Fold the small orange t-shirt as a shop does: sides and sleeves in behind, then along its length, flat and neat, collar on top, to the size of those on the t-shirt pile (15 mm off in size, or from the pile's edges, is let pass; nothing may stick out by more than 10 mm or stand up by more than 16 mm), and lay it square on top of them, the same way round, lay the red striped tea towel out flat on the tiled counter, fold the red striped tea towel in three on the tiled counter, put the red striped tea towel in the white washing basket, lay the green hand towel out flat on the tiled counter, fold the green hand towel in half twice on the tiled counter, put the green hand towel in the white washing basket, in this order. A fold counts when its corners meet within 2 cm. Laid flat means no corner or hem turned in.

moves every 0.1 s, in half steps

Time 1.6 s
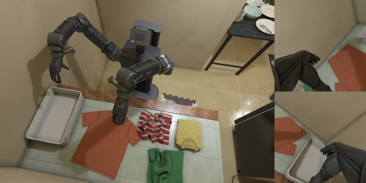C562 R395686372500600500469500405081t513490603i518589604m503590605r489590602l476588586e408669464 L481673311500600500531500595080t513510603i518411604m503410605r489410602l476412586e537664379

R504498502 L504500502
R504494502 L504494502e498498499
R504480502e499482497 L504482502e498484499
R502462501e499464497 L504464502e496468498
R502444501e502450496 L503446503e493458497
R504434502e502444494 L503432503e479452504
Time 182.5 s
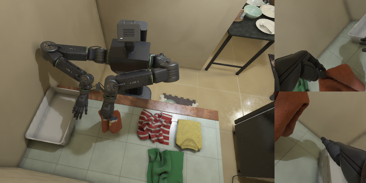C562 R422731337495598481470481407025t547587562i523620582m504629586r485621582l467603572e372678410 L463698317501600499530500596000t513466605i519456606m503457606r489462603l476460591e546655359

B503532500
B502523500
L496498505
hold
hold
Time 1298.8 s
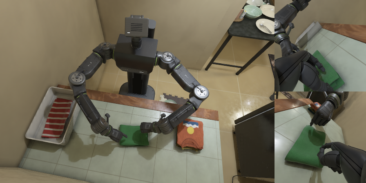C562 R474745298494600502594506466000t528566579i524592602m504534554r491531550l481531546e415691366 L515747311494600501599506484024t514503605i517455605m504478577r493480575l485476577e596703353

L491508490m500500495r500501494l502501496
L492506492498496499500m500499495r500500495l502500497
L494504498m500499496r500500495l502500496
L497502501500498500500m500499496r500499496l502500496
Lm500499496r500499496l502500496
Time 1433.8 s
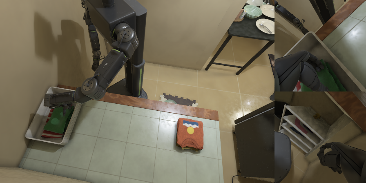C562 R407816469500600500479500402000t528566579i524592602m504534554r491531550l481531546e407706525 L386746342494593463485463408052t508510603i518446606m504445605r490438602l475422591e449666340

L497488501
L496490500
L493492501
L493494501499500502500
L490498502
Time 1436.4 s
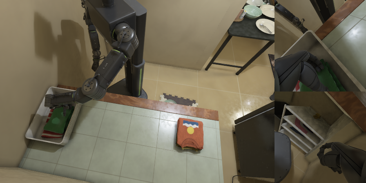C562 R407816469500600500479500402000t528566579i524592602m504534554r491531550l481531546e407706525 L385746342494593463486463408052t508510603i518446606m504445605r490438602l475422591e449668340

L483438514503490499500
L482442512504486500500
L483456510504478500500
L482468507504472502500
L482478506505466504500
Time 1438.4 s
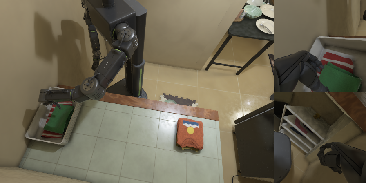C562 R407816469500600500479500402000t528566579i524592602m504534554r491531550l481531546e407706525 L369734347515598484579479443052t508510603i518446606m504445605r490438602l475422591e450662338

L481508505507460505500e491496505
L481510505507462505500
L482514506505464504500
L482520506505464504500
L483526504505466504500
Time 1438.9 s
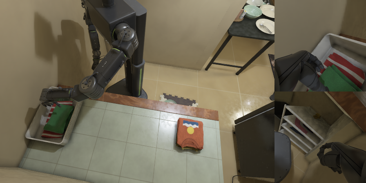C562 R407816469500600500479500402000t528566579i524592602m504534554r491531550l481531546e407706525 L365737349515599493593483466052t508510603i518446606m504445605r490438602l475422591e448662339

L485530504505468504500
L485530504503470503500
L487528505503474503500
L492518503501482503500
hold
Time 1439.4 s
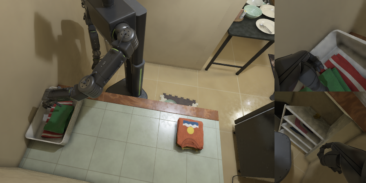C562 R407816469500600500479500402000t528566579i524592602m504534554r491531550l481531546e407706525 L361743350514599498598485484052t508510603i518446606m504445605r490438602l475422591e445665342

hold
L502500501
hold
hold
Lt499506498i500491500m500491500r500488500
Lt499513494i500489500m500490500
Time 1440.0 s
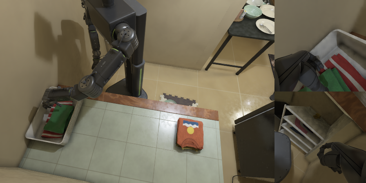C562 R407816469500600500479500402000t528566579i524592602m504534554r491531550l481531546e407706525 L361743350514599498598486484060t508513602i518441606m504441605r490432603l475422591e445665342

Li500489500m500490500r500490500
Li500488500m500489500
Li500491500m500490500
hold
hold
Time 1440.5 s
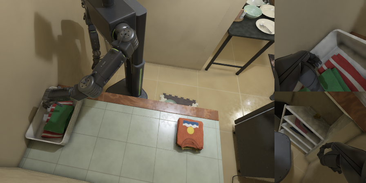C562 R407816469500600500479500402000t528566579i524592602m504534554r491531550l481531546e407706525 L361743350514599498598486484080t507523597i518427606m504427605r490426603l475422591e445665342

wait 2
L503500499
L503502497
L503506497
L503510497499500497500
L502512496
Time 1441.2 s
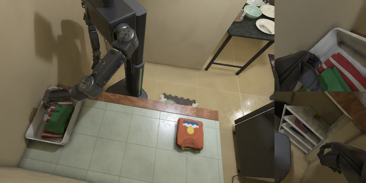C562 R407816469500600500479500402000t528566579i524592602m504534554r491531550l481531546e407706525 L361745349515599498598485484080t507523597i518426606m504426605r490426603l475422591e445666343

L502512496500500496500
L502512496499502497500
L503512497
L505512498498500499500
L505512498
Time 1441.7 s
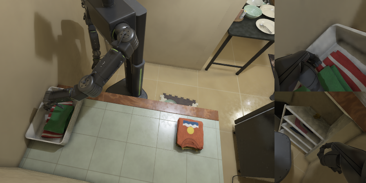C562 R407816469500600500479500402000t528566579i524592602m504534554r491531550l481531546e407706525 L361747348517599497597483484080t507523597i518426606m504426605r490426603l475422591e444668345

L505512498
L505512498
hold
L503504499
hold
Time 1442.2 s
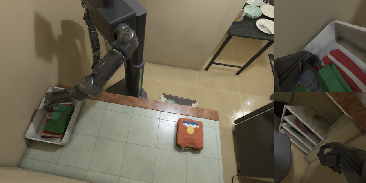C562 R407816469500600500479500402000t528566579i524592602m504534554r491531550l481531546e407706525 L362750348517599497597483484080t507523597i518426606m504426605r490426603l475422591e444669345

hold
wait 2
L506500502
L508500501
L510500502
L510498502
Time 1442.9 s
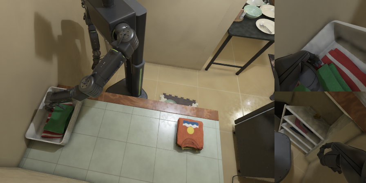C562 R407816469500600500479500402000t528566579i524592602m504534554r491531550l481531546e407706525 L363750348517599497597483484080t507523597i518426606m504426605r490426603l475422591e444669345

L510498502501502498500
L510498502
L510500502
L512500503
L510498502
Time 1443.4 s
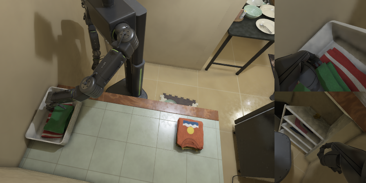C562 R407816469500600500479500402000t528566579i524592602m504534554r491531550l481531546e407706525 L364750348518598497597482483080t507523597i518426606m504426605r490426603l475422591e445669344

L507498503
L506498502
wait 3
L504498500
L506498501499498502500
L508498501
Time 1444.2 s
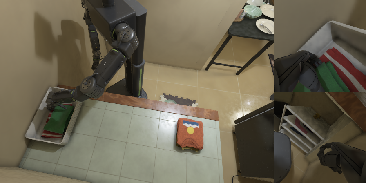C562 R407816469500600500479500402000t528566579i524592602m504534554r491531550l481531546e407706525 L365750348517598497597482484080t507523597i518426606m504426605r490426603l475422591e446669343

L510500502
L509500504
L507500503
L506498502
hold
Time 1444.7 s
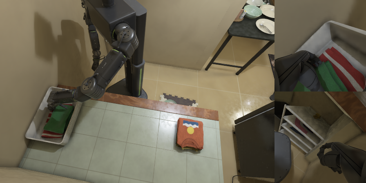C562 R407816469500600500479500402000t528566579i524592602m504534554r491531550l481531546e407706525 L366750349517599497597483484080t507523597i518426606m504426605r490426603l475422591e447669342

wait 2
L502496501
L500494500
L497494501
L494494499502498501500e489496506
L491496501
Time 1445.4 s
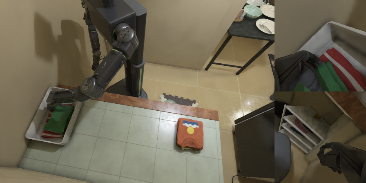C562 R407816469500600500479500402000t528566579i524592602m504534554r491531550l481531546e407706525 L366750349517599497597483484080t507523597i518426606m504426605r490426603l475422591e447668342

L491498501
L491502501
L491502501
L492504499
L494506499
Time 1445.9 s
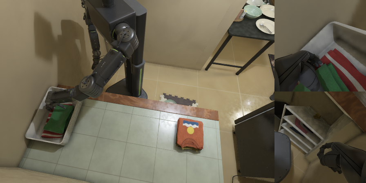C562 R407816469500600500479500402000t528566579i524592602m504534554r491531550l481531546e407706525 L363750349517599498597483485080t507523597i518426606m504426605r490426603l475422591e444669344

L496508498
L498508499
L502508501
L504506500
L506504501
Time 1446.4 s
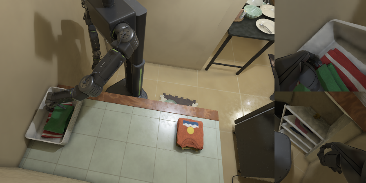C562 R407816469500600500479500402000t528566579i524592602m504534554r491531550l481531546e407706525 L363752348517599498597483485080t507523597i518426606m504426605r490426603l475422591e443670346

hold
hold
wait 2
L504498502
L506498501498502499500
L509498499
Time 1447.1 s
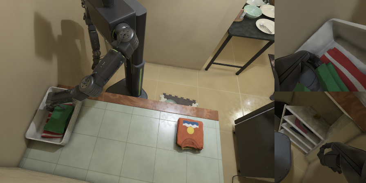C562 R407816469500600500479500402000t528566579i524592602m504534554r491531550l481531546e407706525 L363752348517599497597483484080t507523597i518426606m504426605r490426603l475422591e444670346

L509498499
L511498500
L511496500
L510496502
L508494501
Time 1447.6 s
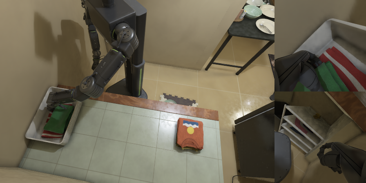C562 R407816469500600500479500402000t528566579i524592602m504534554r491531550l481531546e407706525 L365752348517598497597483484080t507523597i518426606m504426605r490426603l475422591e445670344

hold
hold
L504498502
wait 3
L504496502499500497500
L504494502499500493500
L506492502499502491500
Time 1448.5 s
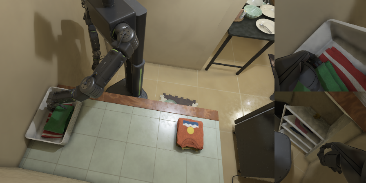C562 R407816469500600500479500402000t528566579i524592602m504534554r491531550l481531546e407706525 L365752348518598497597482484080t507523597i518426606m504426605r490426603l475422591e445669344

L506490502498502488500
L506488502498500488500
L506488501497500486500
L506490501497500486500
L507492503497500486500
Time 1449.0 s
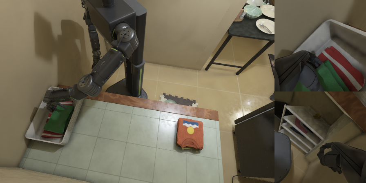C562 R407816469500600500479500402000t528566579i524592602m504534554r491531550l481531546e407706525 L366750349528596495595472484080t507523597i518426606m504426605r490426603l475422591e443667345

L506492502498500488500
L506492501498500490500
L504494500499500493500
L504496502
hold
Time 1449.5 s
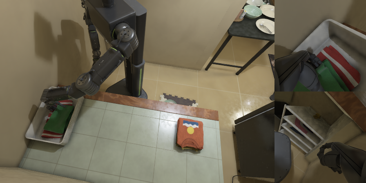C562 R407816469500600500479500402000t528566579i524592602m504534554r491531550l481531546e407706525 L367748349534594494593465484080t507523597i518426606m504426605r490426603l475422591e440667347

hold
L500498500
L497500501
L496500500
L493500501
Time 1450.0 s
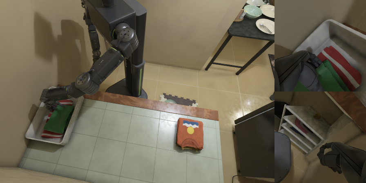C562 R407816469500600500479500402000t528566579i524592602m504534554r491531550l481531546e407706525 L366749349534594494592465484080t507523597i518426606m504426605r490426603l475422591e440667348

L493500501
L493500501499498502500
L493500501
hold
L497498501
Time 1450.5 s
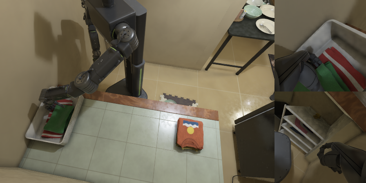C562 R407816469500600500479500402000t528566579i524592602m504534554r491531550l481531546e407706525 L364749349534594494593466485080t507523597i518426606m504426605r490426603l475422591e438668350

hold
hold
hold
Lt500501500
Lt500495503
Lt501488505
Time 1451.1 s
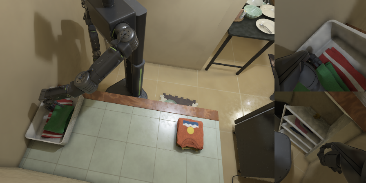C562 R407816469500600500479500402000t528566579i524592602m504534554r491531550l481531546e407706525 L364749349534594494593466485079t508518600i518426606m504426605r490426603l475422591e438668350

Lt503481505
Lt504474505
Lt505466503
Lt503471501
Lt503474498
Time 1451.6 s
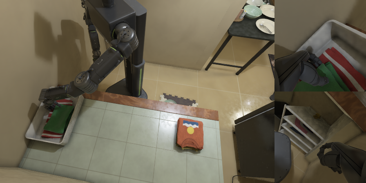C562 R407816469500600500479500402000t528566579i524592602m504534554r491531550l481531546e407706525 L364749349534594494593466485038t513477606i518426606m504426605r490426603l475422591e438668350

Lt502483498
hold
Lt501496499
hold
hold
Lt504480489
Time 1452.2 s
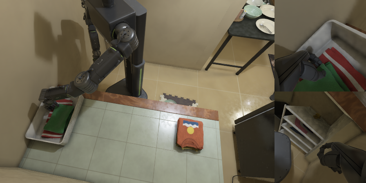C562 R407816469500600500479500402000t528566579i524592602m504534554r491531550l481531546e407706525 L364749349534594494593466485024t515463603i518426606m504426605r490426603l475422591e438668350

Lt504480488
hold
hold
hold
hold
